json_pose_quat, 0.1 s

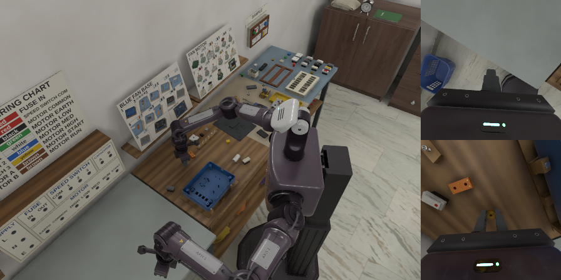R 589 -280 42, 1 0 -100, -51 86 -1, 19. L 512 374 237, 20 7 -98, -7 -99 -8, 0. Base. Camera 208 722 1440, 14 -64 -76, -99 -14 -6
{"right": {"position": [0.589, -0.280, 0.042], "rotation": [0.003, -0.262, 0.965, -0.002], "gripper": 0.019}, "left": {"position": [0.512, 0.374, 0.237], "rotation": [0.037, -0.994, 0.041, -0.097], "gripper": 0.000}, "base": [0.000, 0.000, 0.000]}

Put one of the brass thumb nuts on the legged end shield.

{"right": {"position": [0.586, -0.248, 0.079], "rotation": [0.003, -0.286, 0.958, -0.001], "gripper": 0.000}, "left": {"rotation": [0.036, -0.994, 0.041, -0.097]}}
